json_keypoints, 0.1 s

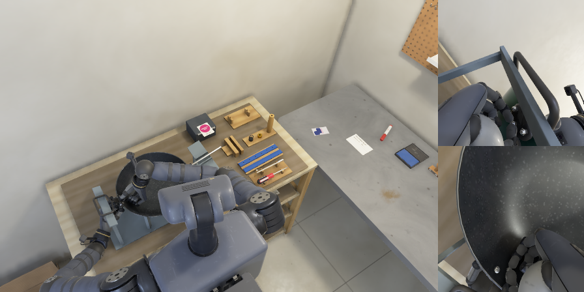R 530 109 166, 2 85 -52, 13 -52 -84, 0, tips 17 36 105, 19 54 107, 7 44 72, -10 40 64, -21 39 58. L 533 109 165, 0 -93 37, -100 1 0, 0, tips 17 -37 107, 19 -55 108, 7 -44 68, -10 -41 60, -22 -41 55. Base. Camera -295 184 1478, 52 -34 -78, -52 -85 2
{"right": {"points": [527.8, 7.2, 229.1, 528.5, 114.7, 174.8, 531.1, 104.2, 157.9], "thumb": [17.1, 36.1, 105.0], "index": [19.0, 54.4, 106.9], "middle": [6.6, 44.1, 71.8], "ring": [-10.2, 39.9, 63.7], "little": [-21.4, 39.2, 57.6]}, "left": {"points": [534.0, 221.0, 120.3, 523.4, 109.6, 164.7, 543.4, 109.4, 164.6], "thumb": [17.5, -36.5, 106.6], "index": [18.7, -54.9, 108.1], "middle": [6.7, -43.7, 68.0], "ring": [-10.3, -40.8, 60.4], "little": [-21.6, -40.5, 54.6]}, "base": [0.0, 0.0, 0.000]}

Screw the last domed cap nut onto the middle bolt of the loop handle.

{"right": {"points": [530.7, 8.2, 229.5, 531.6, 115.8, 175.4, 525.5, 105.7, 159.1], "thumb": [18.4, 38.7, 104.9], "index": [19.8, 51.8, 106.6], "middle": [6.6, 44.1, 68.8], "ring": [-10.3, 39.9, 60.7], "little": [-21.1, 39.1, 56.4]}, "left": {"points": [534.1, 220.7, 120.5, 523.5, 109.2, 164.9, 543.5, 109.1, 164.8], "thumb": [17.9, -38.0, 105.5], "index": [18.8, -52.9, 106.7], "middle": [6.7, -43.8, 68.2], "ring": [-10.0, -40.5, 60.6], "little": [-21.2, -40.5, 54.6]}}
